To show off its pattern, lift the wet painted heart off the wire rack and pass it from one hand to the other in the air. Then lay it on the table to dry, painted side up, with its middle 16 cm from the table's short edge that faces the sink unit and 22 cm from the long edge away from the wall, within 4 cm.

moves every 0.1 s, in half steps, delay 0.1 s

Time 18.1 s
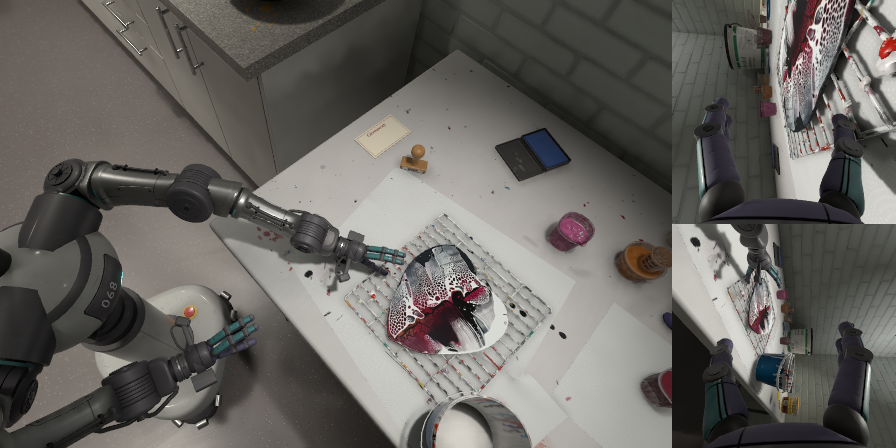C563 R472658280586517548515401508083t500450596i508549597m492549597e398619232 L532686319592524470478597508083t500547597i508451597m492451597e440660346

L475504518508526518500t500505498
L472500523509528517500t500508497
L471496529508528514500t500510496
L466498531506520510500t500510496
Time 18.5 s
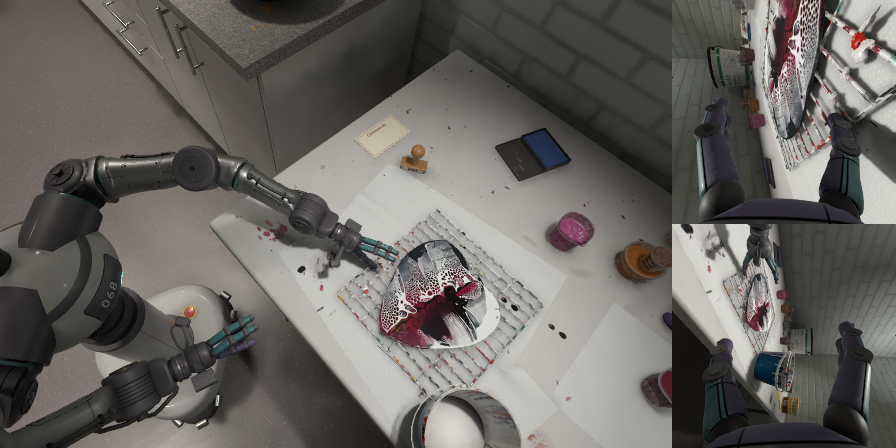C563 R472658280586517548515401508083t500450596i508549597m492549597e398619232 L528687322584535458469594516082t500544598i508451597m492451597e440661360

L458498536504510505500t500509496
L452500539t500508496
L449500539
L448502541499502502500
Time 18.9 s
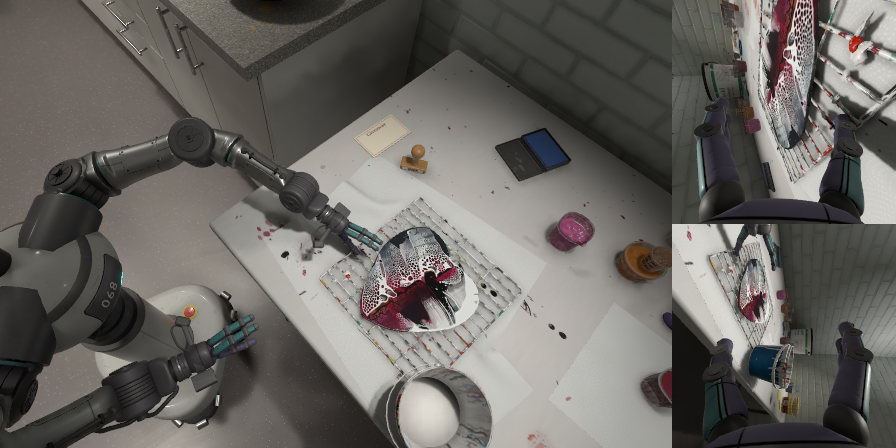C563 R472658280586517548515401508083t500450596i508549597m492549597e398619232 L520686329576542451466591524083t500550596i508451597m492451597e436657373

L448502541
L451502540
L453502537t500507496
L460502532
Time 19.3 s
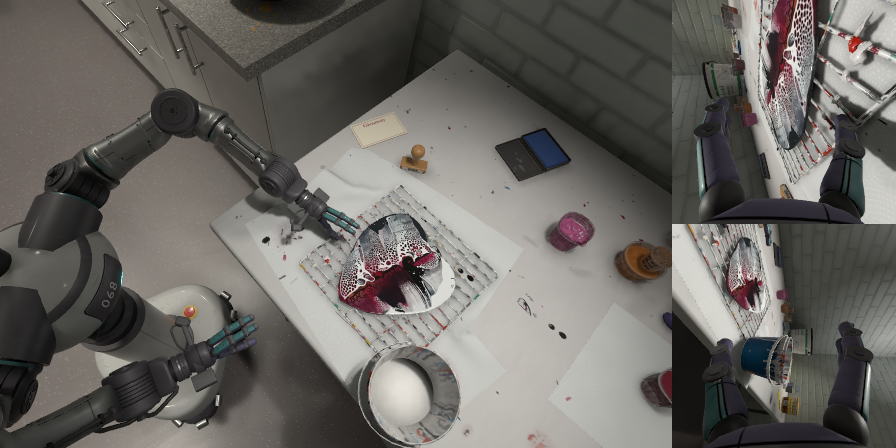C563 R472658280586517548515401508083t500450596i508549597m492549597e398619232 L509686337576542450466591524083t500549596i508451597m492451597e429650383

L471502525t500508496
L485502514
L494502506
Lt500509496
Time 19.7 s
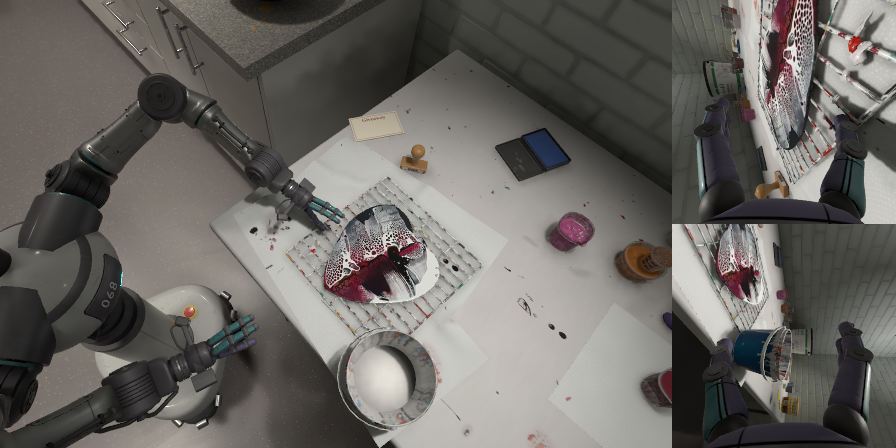C563 R472658280586517548515401508083t500450596i508549597m492549597e398619232 L502686343576542450465591523083t500549596i508451597m492451597e424646388

hold
hold
hold
hold
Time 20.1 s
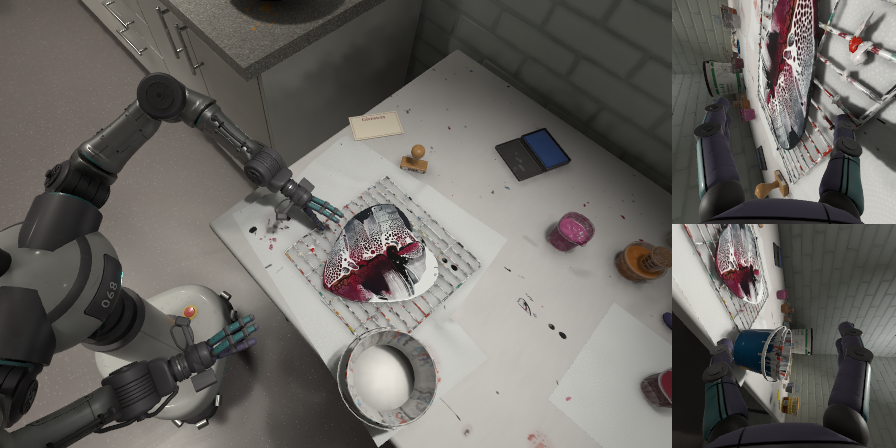C563 R472658280586517548515401508083t500450596i508549597m492549597e398619232 L501686343576542450465591523083t500550596i508451597m492451597e424646388

hold
L500484500t500502498i500502500m500502500
L501470498502500504500t500495499i500506500m500506500
L502472489507502509500t500489500i500509499m500509499
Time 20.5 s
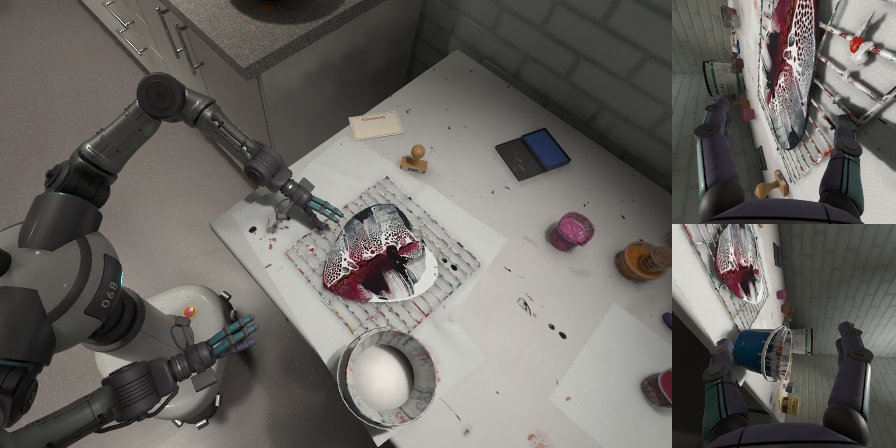C563 R472658280586517548515401508083t500450596i508549597m492549597e398619232 L501685343575542450465591524083t500552595i508451597m492451597e423646388

L502486478511506513500t500487496i500510495m500510495
L502502466517510519500t500488493i500510492m500510492
L502512462520512526500t500490491i500511490m500511490
L504518463520512528500i500509492m500509492
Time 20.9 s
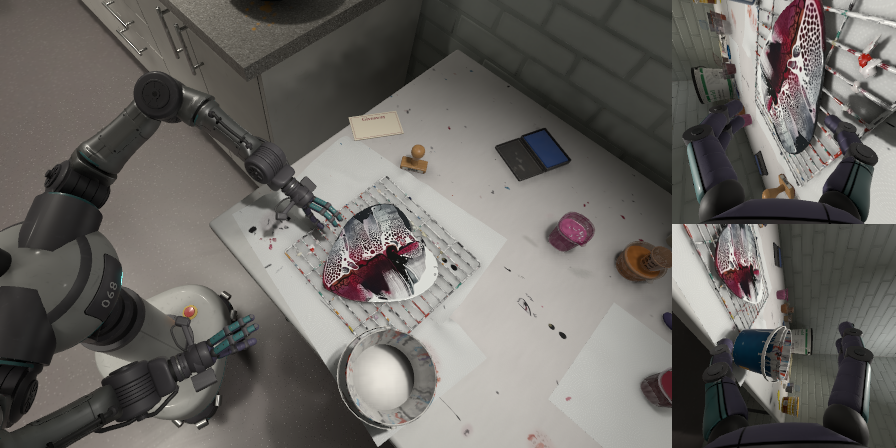C563 R472658280586517548515401508083t500450596i508549597m492549597e398619232 L501682339569553450458585532063t500538593i508464593m492464593e425644385

L506520466521512527500t500497496i500504496m500504496
L512522472522512525500t500497496i500502497m500502497
L518522478522512525500t500498498
L520524482522512525500t500498499i500501499m500501499
